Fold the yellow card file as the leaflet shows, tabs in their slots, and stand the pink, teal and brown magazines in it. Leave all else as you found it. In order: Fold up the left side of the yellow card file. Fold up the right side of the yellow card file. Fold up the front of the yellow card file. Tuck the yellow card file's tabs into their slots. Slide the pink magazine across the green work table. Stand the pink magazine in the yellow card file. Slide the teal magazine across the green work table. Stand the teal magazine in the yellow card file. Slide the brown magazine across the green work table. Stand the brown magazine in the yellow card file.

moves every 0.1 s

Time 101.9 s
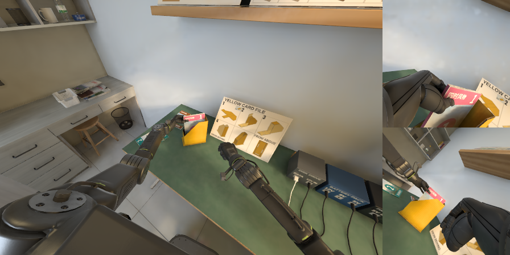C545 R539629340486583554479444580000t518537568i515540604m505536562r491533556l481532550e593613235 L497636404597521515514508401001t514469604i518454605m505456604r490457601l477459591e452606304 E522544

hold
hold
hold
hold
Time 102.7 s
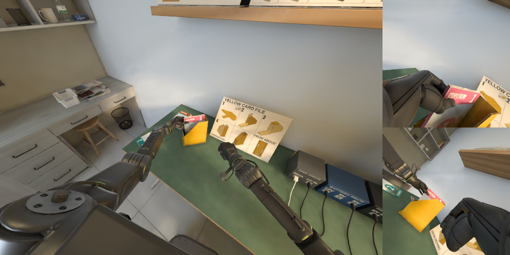C545 R539629340486583554479444580000t518537568i515540604m505536562r491533556l481532550e593613236 L497638404597521515514507401005t515471605i518453605m505455605r490456601l478459591e453606306 E522544

Lt499501499i500498500m501498500r500497500l499497500
Lt499501499i500498500m501498500r500497500l500497500
Lt499504500i500495500m500495500r500493500l499495500
Lm499495500l500490500
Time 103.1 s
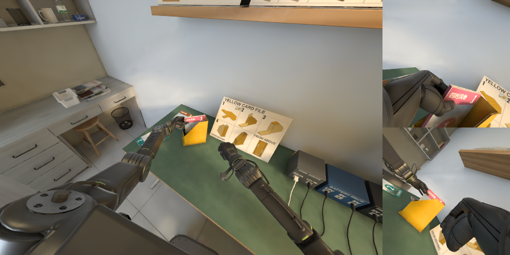C545 R539629340486583554479444580000t518537568i515540604m505536562r491533556l481532550e593613236 L497638404597521515514507401009t514473604i518451605m506452605r490453601l477456591e453606305 E522544

Lt499502500i500497500r500495501
Lt499500500m498498500r500497501l500493500
L497498498t499499500l500496500
L482496494
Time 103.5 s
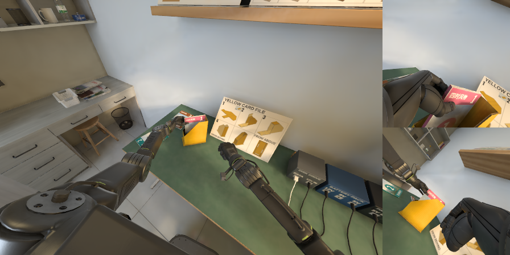C545 R539629340486583554479444580000t518537568i515540604m505536562r491533556l481532550e593613236 L497638404597521515514507401014t513475604i518448605m504448605r490447602l477446591e453606305 E522544

L465494489
L452493483
L448492477e457513474
L451494469e456513467
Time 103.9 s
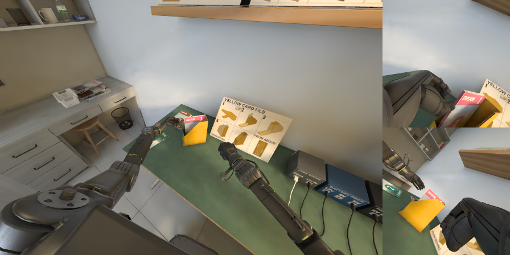C545 R539629340486583554479444580000t518537568i515540604m505536562r491533556l481532550e593613236 L481636399596522515514507401014t513474604i518448605m503448605r490447602l477445591e442610299 E522544

L458496464501500500500e459513463
L473497472
L487497483
hold
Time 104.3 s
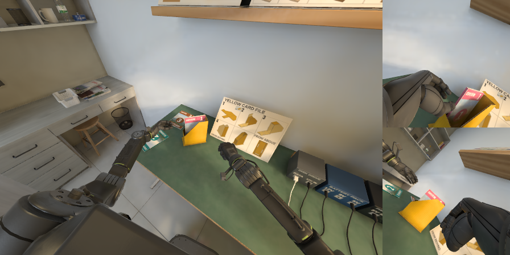C545 R540629340486583554479444580000t518537568i515540604m505536562r491533556l481532550e593613236 L473635391596522516514507401014t513474604i518448605m503448605r490447602l477445591e431614289 E522544

L500499498
hold
hold
B501500503
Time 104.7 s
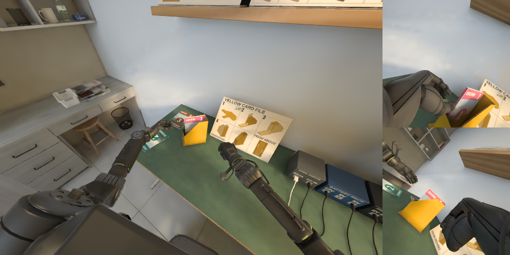C545 R539629340486583554479444580000t518537568i515540604m505536562r491533556l481532550e593613236 L472635391596522515514507401014t513474604i518448605m503448605r490447602l477445591e431614289 E522544

B504502511
B509504522
B514506534
B518507545
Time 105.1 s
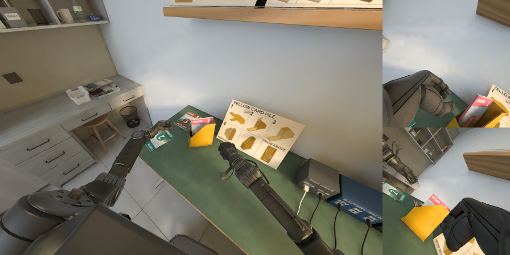C545 R540629341486583554479444580000t518537568i515540604m505536562r491533556l481532550e593613237 L472635392596522515514507401014t513474604i518448605m503448605r490447602l477445591e431614290 E522544

B521509554
B524511562
B527513569
B529514574
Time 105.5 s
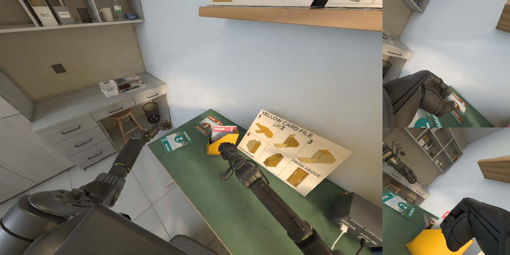C545 R539629341486583554479444580000t518537568i515540604m505536562r491533556l481532550e592613236 L472635391596522515514507401014t513474604i518448605m503448605r490447602l477445591e431614289 E522544

B529514577
B530514579
B530514578
B529514575
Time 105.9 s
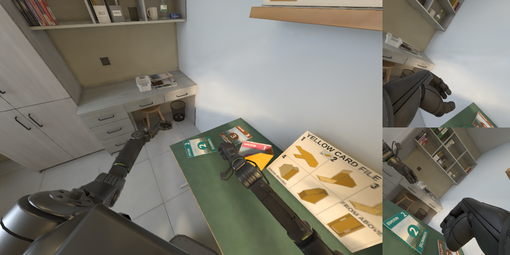C545 R539629340486583554479444580000t518537568i515540604m505536562r491533556l481532550e593613231 L472635391596522515514507401014t513474604i518448605m503448605r490447602l477445591e433614289 E522544

B527513570
B524511563
B521510555
B518508546
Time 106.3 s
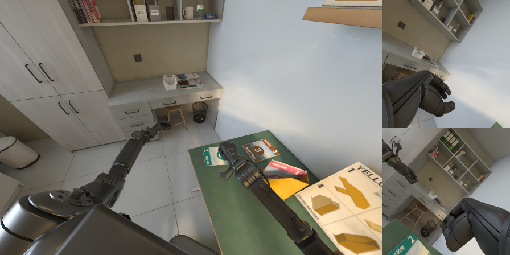C545 R539629340486583554479444580000t518537568i515540604m505536562r491533556l481532550e593613232 L472635391596522515514507401014t513474604i518448605m503448605r490447602l477445591e432614288 E522544

B514506536
B510504525
B505502513
hold
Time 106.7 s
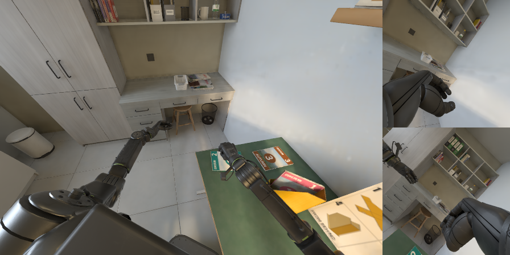C545 R540629340486583554479444580000t518537568i515540604m505536562r491533556l481532550e593613235 L472636391596522515514507401014t513474604i518448605m503448605r490447602l477445591e431614288 E522544

hold
hold
hold
L500500500
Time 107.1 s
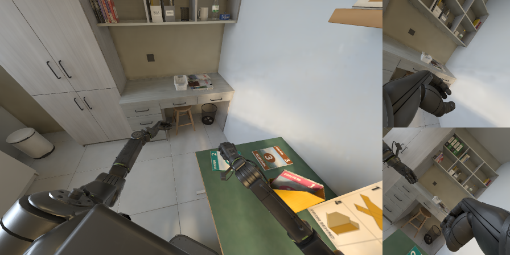C545 R539629340486583554479444580000t518537568i515540604m505536562r491533556l481532550e593613236 L472635391596522515514507401014t513474604i518448605m503448605r490447602l477445591e431614289 E522544

hold
hold
hold
L501499498
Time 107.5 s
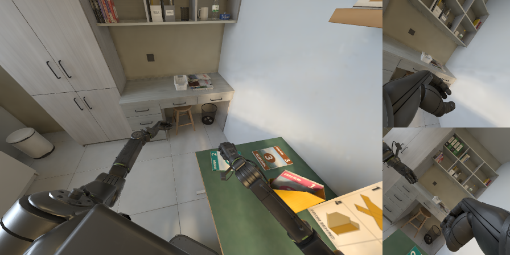C545 R539629340486583554479444580000t518537568i515540604m505536562r491533556l481532550e593613236 L472635391596522515514507401014t513474604i518448605m503448605r490447602l477445591e431614289 E522544

R500504499e500505501 L501504499e501505502
R500512499e500512501 L501512499e501512502
R500522499e499521500 L500521499e502520502
R501529499e498526499 L500528499e504525502
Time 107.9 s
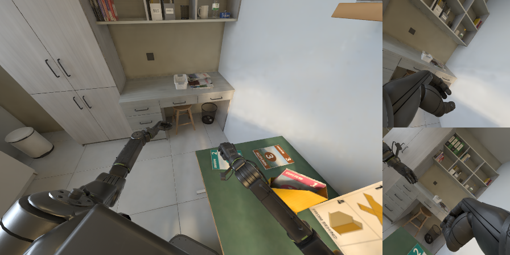C545 R539630340486583554479444580000t518537568i515540604m505536562r491533556l481532550e593612236 L472636391596522515514507401014t513474604i518448605m503448605r490447602l477445591e431613289 E522544

R501530499e499528499 L500530499e504527502
R501529499e500527500 L501529499e503527502
R500527498e500527501 L501527498e501527501
R500527498e500527501 L500526498e501527501
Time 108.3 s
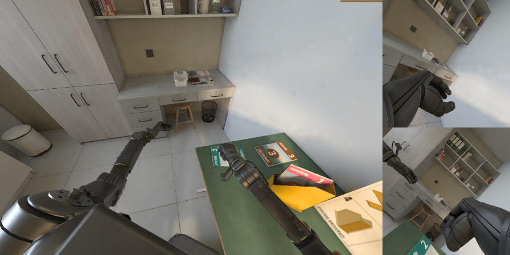C545 R540631340486583554479444580000t518537568i515540604m505536562r491533556l481532550e592614235 L472637391596522515514507401014t513474604i518448605m503448605r490447602l477445591e432614289 E522544

R500526498e500527501 L500526498e501527501
R500524499e501526501 L500523499e500526501
R501518499e502524503 L501518499e496524500
R501510499 Le496516500
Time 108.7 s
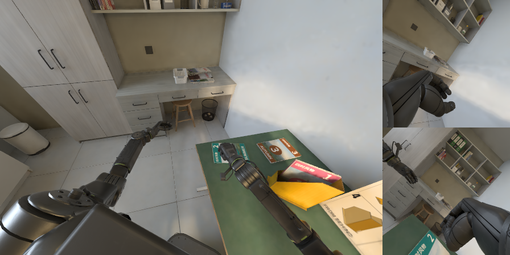C545 R539630340486583554479444580000t518537568i515540604m505536562r491533556l481532550e592613236 L472636391596522515514507401014t513474604i518448605m503448605r490447602l477445591e432613289 E522544

hold
hold
hold
R511507515499505500500
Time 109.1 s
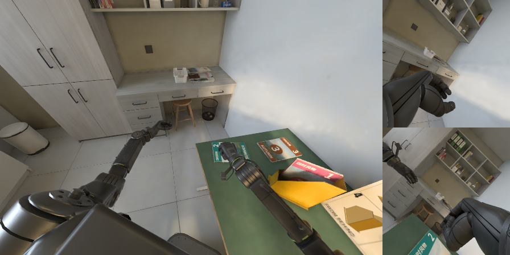C545 R540629340486583554479444580000t518537568i515540604m505536562r491533556l481532550e593613236 L472635391596522515514507401014t513474604i518448605m503448605r490447602l477445591e431614289 E522544

R522515532498510500500 L500499499
R531520545497514500500
R533522548496515500500
R534521548496515499500
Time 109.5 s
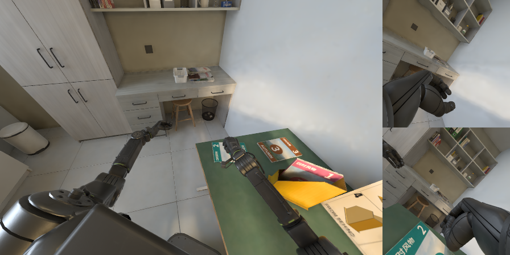C545 R550636355494585552491448585000t518537568i515540604m505536562r491533556l481532550e587613243 L472635391596522515514507401014t513474604i518448605m503448605r490447602l477445591e431614289 E522544

R534521548497515499500
R533521546497514499500
R531522544498513499500
R528523539498510499500
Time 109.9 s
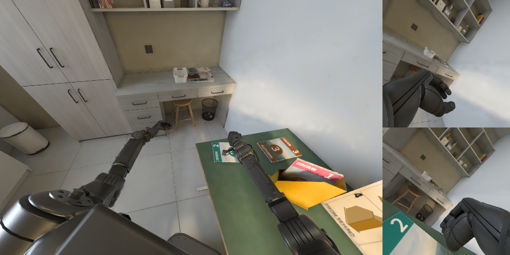C545 R560643369501587550503450587000t518537568i515541604m505536562r491533556l481532550e578610255 L472635391596522515514507401014t513474604i518448605m503448605r490447602l477445591e431614289 E522544

R524522533499507500500
R516515520
R508507509
hold
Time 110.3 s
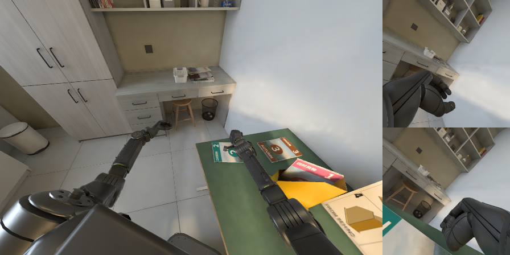C545 R566649378504587548508451587000t518537568i515541604m505536562r491533556l481532550e572605264 L472635391596522515514507401014t513474604i518448605m503448605r490447602l477445591e431614288 E522544

hold
hold
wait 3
R501498498
hold
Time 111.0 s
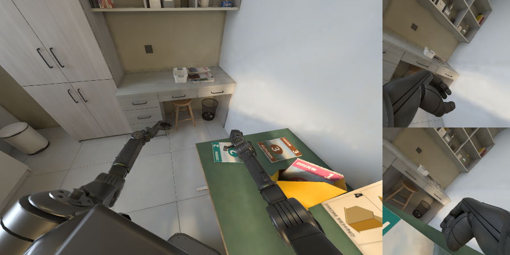C545 R566649378504587549508451587000t518537568i515541604m505536562r491533556l481532550e572605264 L472635391596522515514507401014t513474604i518448605m503448605r490447602l477445591e431614288 E522544

R501499498
hold
hold
R502491499
R504487499
